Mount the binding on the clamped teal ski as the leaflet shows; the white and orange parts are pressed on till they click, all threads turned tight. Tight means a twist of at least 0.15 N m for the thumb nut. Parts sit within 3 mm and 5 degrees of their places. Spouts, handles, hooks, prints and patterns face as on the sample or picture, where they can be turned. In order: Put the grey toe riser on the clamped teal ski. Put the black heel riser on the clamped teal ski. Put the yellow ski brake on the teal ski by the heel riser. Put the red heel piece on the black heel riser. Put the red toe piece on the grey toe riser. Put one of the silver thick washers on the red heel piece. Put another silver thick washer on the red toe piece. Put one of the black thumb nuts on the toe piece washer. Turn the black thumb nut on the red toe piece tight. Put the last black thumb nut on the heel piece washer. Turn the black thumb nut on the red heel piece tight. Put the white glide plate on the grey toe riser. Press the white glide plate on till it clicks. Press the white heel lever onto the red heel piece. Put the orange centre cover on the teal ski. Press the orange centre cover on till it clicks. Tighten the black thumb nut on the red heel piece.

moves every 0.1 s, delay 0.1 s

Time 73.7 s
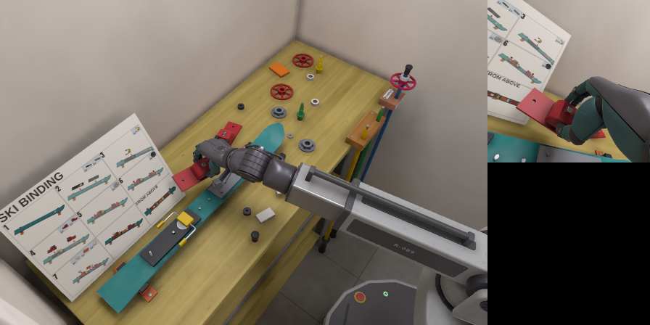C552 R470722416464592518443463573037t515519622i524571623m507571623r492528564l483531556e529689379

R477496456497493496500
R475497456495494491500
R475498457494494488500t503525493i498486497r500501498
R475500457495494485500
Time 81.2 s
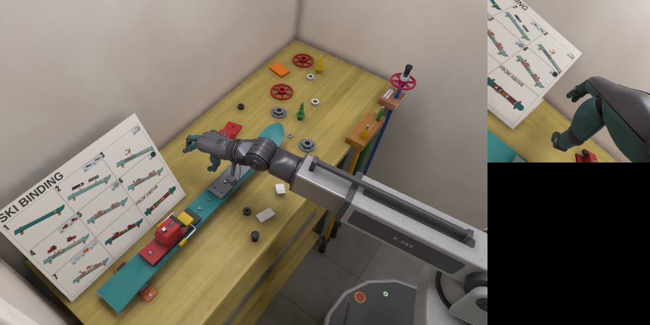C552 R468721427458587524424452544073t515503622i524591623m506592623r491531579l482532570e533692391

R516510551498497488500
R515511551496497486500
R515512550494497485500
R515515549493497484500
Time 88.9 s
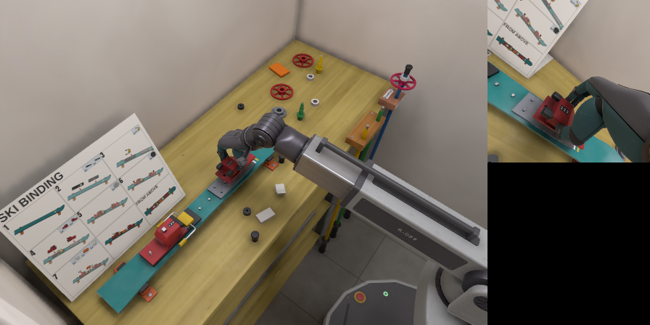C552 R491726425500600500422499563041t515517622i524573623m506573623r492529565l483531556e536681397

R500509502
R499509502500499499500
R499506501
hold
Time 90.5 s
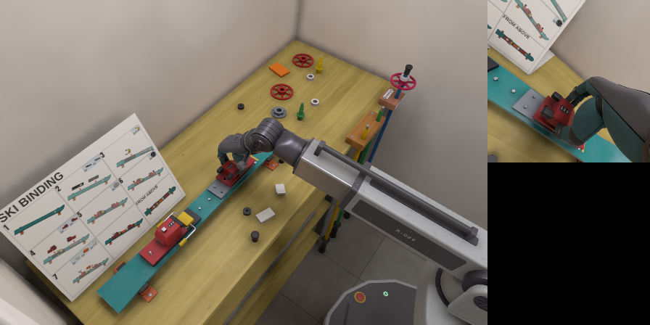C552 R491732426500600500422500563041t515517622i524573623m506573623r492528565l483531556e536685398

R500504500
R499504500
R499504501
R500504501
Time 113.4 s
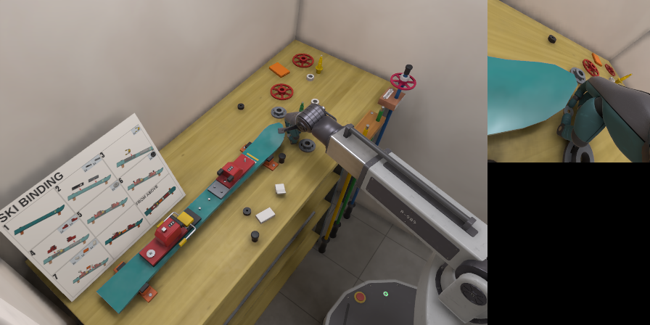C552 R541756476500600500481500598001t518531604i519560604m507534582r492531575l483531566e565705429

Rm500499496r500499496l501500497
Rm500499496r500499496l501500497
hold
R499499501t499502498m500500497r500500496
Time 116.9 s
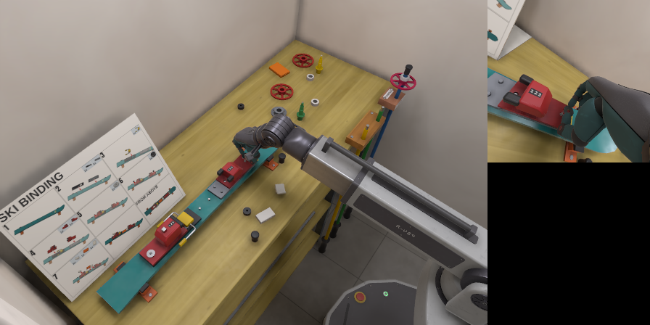C552 R502736437500600500436500577000t518532604i519561604m507533575r492529568l483530560e542688403

R499505500
R499505501
R500506501
R500506500
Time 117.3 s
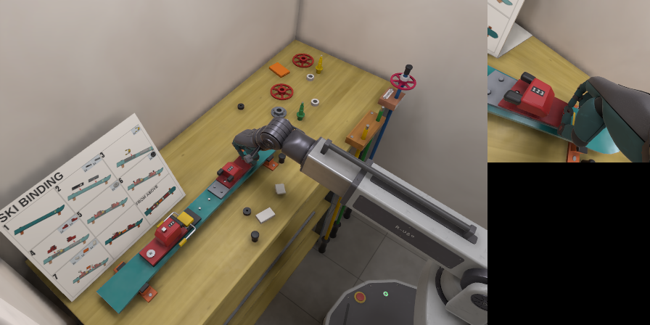C552 R501738437500600500436500577000t518532604i519561604m507533575r492529568l483530560e542690403

R500505500
R500505501
R500505501
R499506500
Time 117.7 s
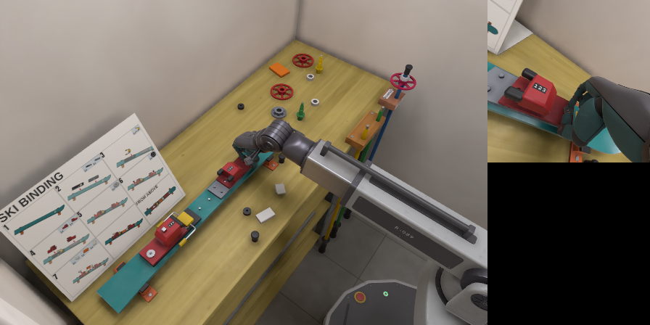C552 R501740437500600500436500577000t518532604i519561604m507533575r492529568l483530560e542692403

R499505500
R500500500
hold
R499501501
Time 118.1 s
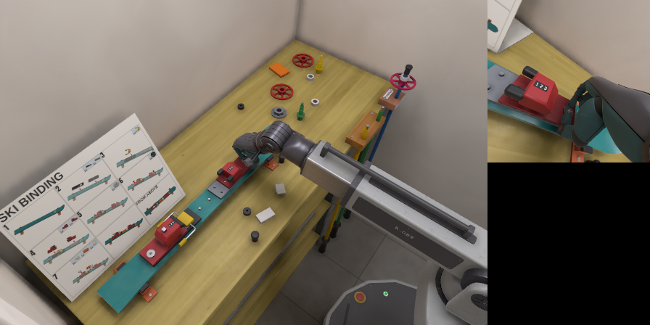C552 R502741437500600500436500577000t518532604i519561604m507533575r492529568l483530560e542693403

hold
hold
hold
Rt499502499
Rt499501499i500498499r500500499
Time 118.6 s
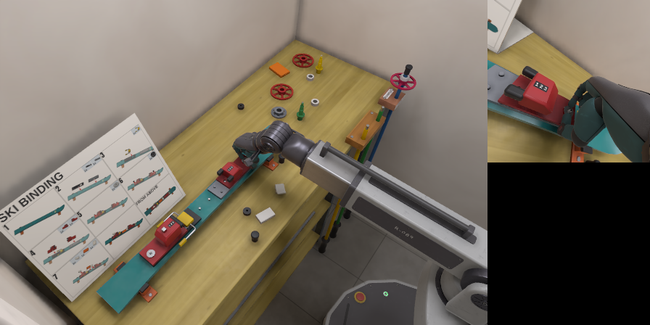C552 R501741437500600500436500577000t518532604i519561604m507533575r492529568l483530560e542693403

Rt500500499i500501500r500500501
Rt500499500r499500500
Rr500500499
R500500500t500498500i500502500r500500499
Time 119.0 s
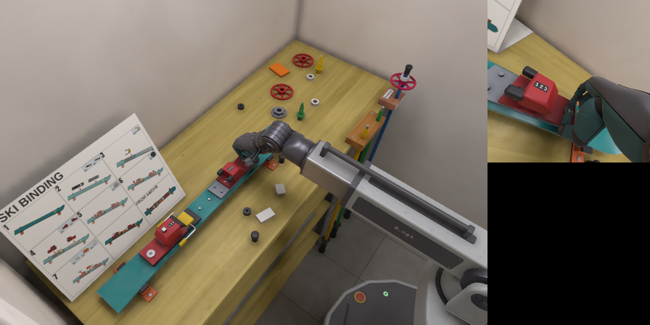C552 R501742437500600500436500577000t518532604i519561604m507533575r492529569l483530560e542693403

R500499500t500497500i499503501
R499497500t500495500i499506501m500500501r500500501l500500501
R499495501t500492502i499509501m500502506r500500503l499501505
R500490502t499494501i499508501m500502508r499502505
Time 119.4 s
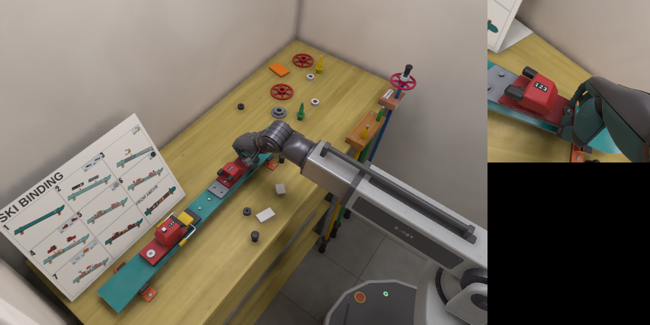C552 R501741437500600500436500577006t518528604i518565605m507533575r492529569l483530560e542693403

R500484503t499497499i499505500m499503508r499502505
R499482504m499502506r499502504l500501502
R499484506t500500499m500501504r500501503l500501502
R499489506r500500503l500501505
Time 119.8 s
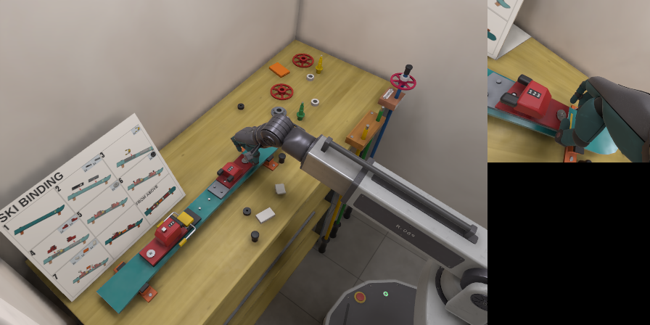C552 R501735438500600500436500577016t517523604i517573605m506535584r491531575l482531565e542688404

R499494505m500501502
Rl500500504
R500499501l500500502
hold
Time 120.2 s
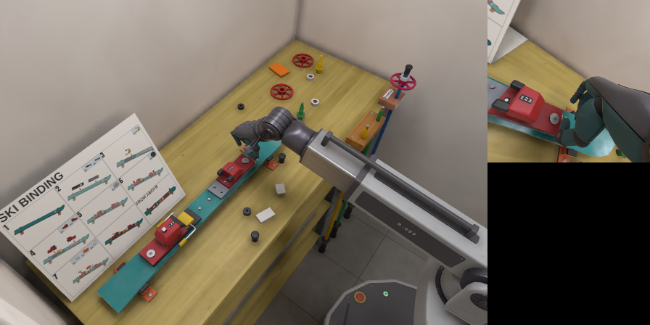C552 R501732440500600500436500577017t517523604i517573605m506536587r491531578l482532570e541685406

hold
hold
Rt500498503i500504505m500502503
Rt501490511i500513512m499512518
Rt501479516i502523514m497539534
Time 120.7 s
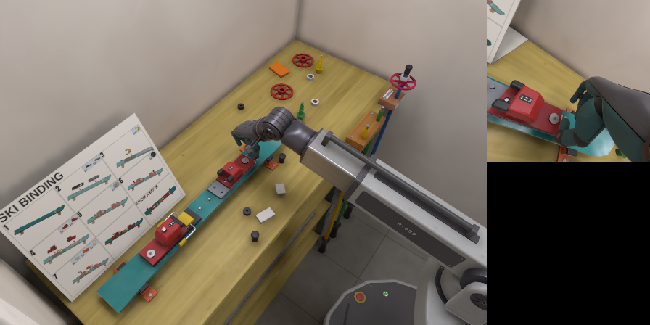C552 R501731440500600500436500577020t517521606i517575608m506538589r491531578l482532570e542685406

Rt499473514i504525508m500559531
Rt498478507i505516502m501548517
Ri505507499m502530502
Rt499495500m501515499
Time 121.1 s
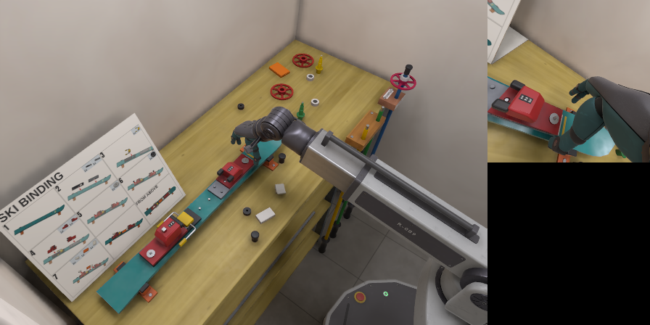C552 R501731440500600500436500577093t516492622i522603619m506597623r491531578l482532570e542685406

hold
R499500501t499502499i500499500m500497500
R499497504t499506500i500496501m500490500
R499494509t499508500i500493502m500488500
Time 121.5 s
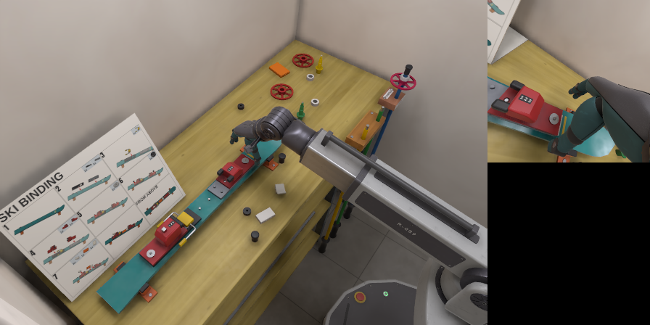C552 R501731440500600500436500577092t515493622i523601620m506599623r491531578l482532570e541684406

R499492519502501503500t500510500i500491502m500489500
R499491528505501506500t500511500m500489500
R499492538508501509500t500511500i500494502m500489500
R499495545511501511500t500510500i500493501m500495500
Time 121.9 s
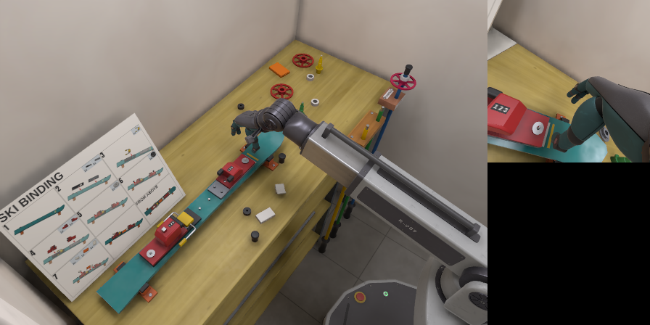C552 R501727452492599507438490578067t515506622i523592622m506584623r491531578l482532570e544684414

R499500549512501512500t500508500i500491501m500495500
R498505550510502510500t500507500i500492501
R497507551508502507500i500493500m500497500
R497509552505501503500t500499500
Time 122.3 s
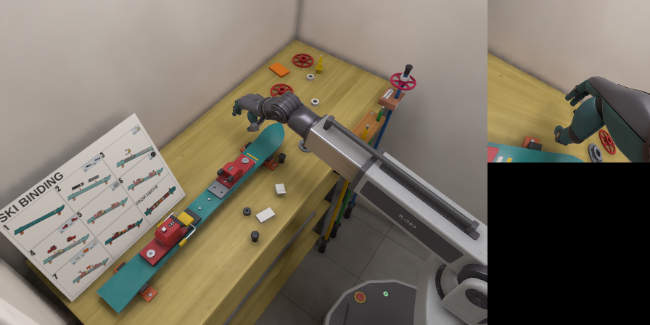C552 R500728471480596520442472576052t515514622i523583623m506580623r491531578l482532570e547689423

R497511551501501499500t500499500i500498500
R496514551497502495500t500501500i500498500
R495517550493502492500i500497500m500497499r500500499l501500500
R495518547490501490500t500500499i501500500m500499500
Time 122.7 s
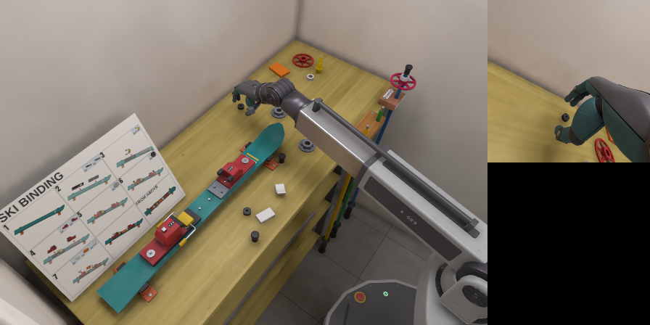C552 R499734496485597517442478578048t515515622i523579623m506579623r491531578l482532570e541693449

R496519540489501490500t500501500i500499500m500499500
R497518532490501491500i500501500m500501500l500501501
R497515520492501493500m500501500
R498510511495500496500
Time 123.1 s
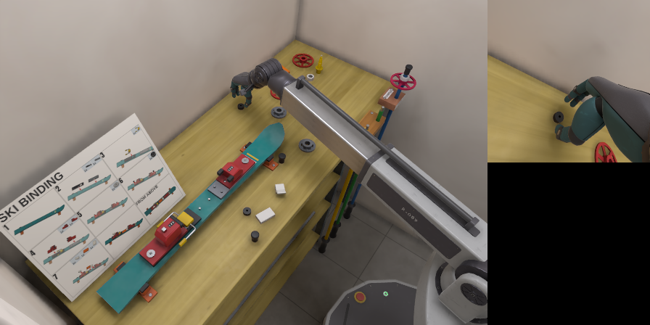C552 R498742510498600502441498581048t515516622i524579623m506578623r491531578l482532570e533693469

R500505504498500498500
R500502501
hold
hold
hold
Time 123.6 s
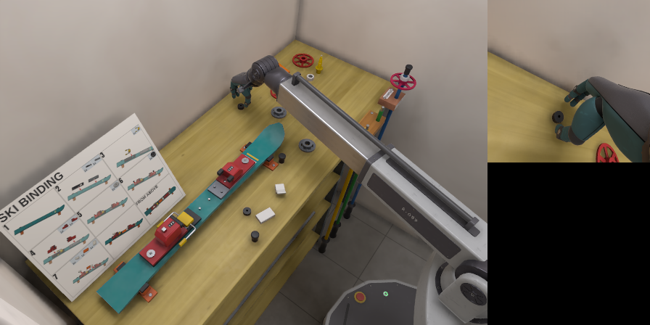C552 R498744511500600500441500581048t515516622i524579623m506579623r491531578l482533570e532694471

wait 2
R500502500t500503500i500497500m500497500
R500506500t500504500i500495500m500495500
R500510499i500495500
R500512499i500495500m500496500
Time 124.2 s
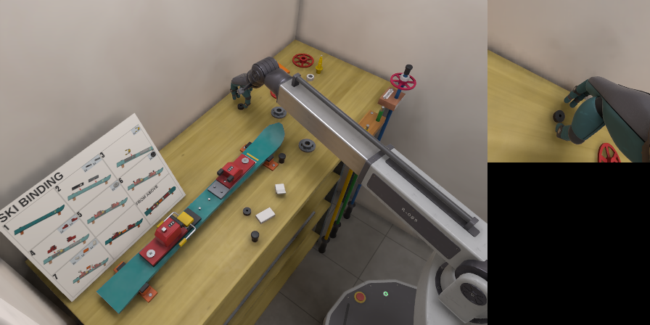C552 R498746511500600500441500581040t515519622i524575623m506574623r491531578l482533570e532696470

R499512499t500503500i500495500m500496500
R499510500t500504500i500495500m500496500
R500507500t500505500i500494500m500496500
Rt500505500i500494500m500496500
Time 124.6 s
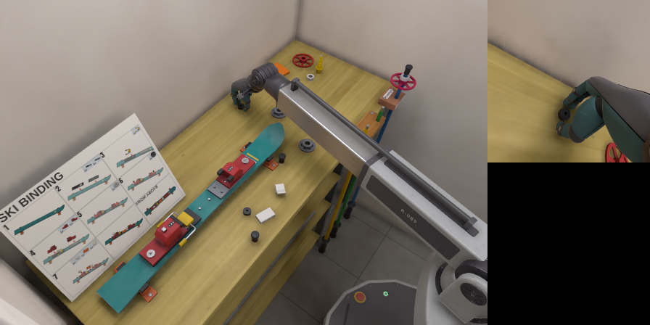C552 R498751511500600500441500581031t515523622i524569623m506570623r491531578l482533570e532700470

R500501500t500505500i500494500m500496500
Rt500505499i500494499m500496500
Rt500505499i500494499m500496500
Rt499505500m500496500
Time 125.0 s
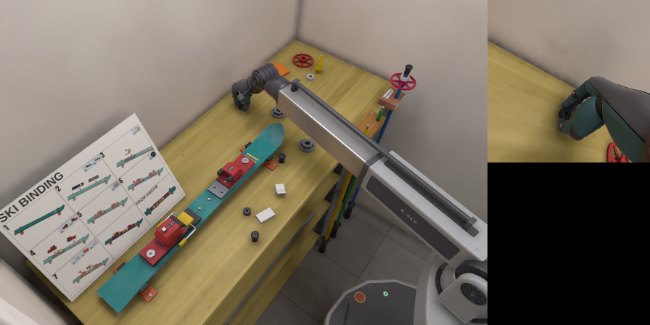C552 R498751511500600500441500581021t515528622i524562623m506565623r491531578l482533570e532701470

Rt500499500i500502500m500496500
Rm500495500
Rt501505498i499500500m500499499
Rt501512497i499496500m500498499r500499496l501499497
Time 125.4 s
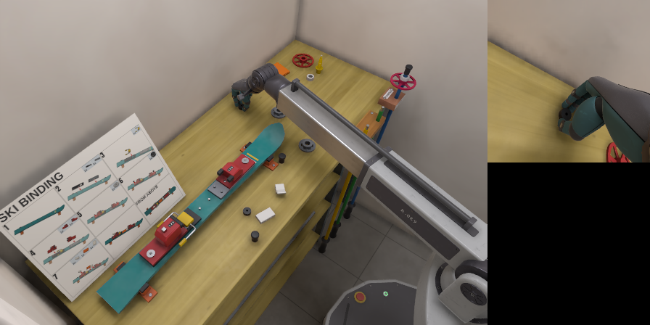C552 R498751511500600500441500581020t515527622i524563623m506561623r491531578l482533570e532700470

Rt500509498i500498500m500500499l501499496
Rt499505499i500498500m500497499r500499496
Rt499505499i500497499m500495498r500499496l501499496
Rt500506498i499496499r500499496l501500496
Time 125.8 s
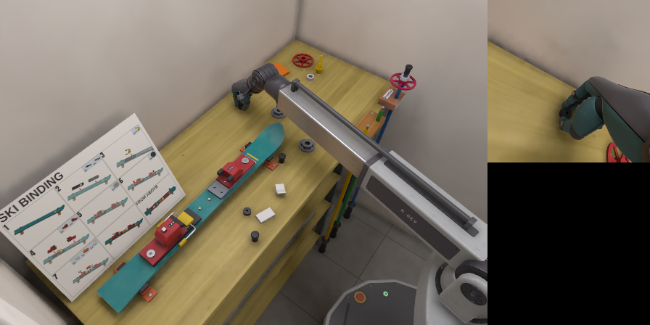C552 R498751511500600500441500581017t515531622i524562623m506564623r492530575l482531566e532700470

Rt500507498r500499496
Rt501508498m500495498r500499496l501500496
Rr500499496l501500496
R499498500
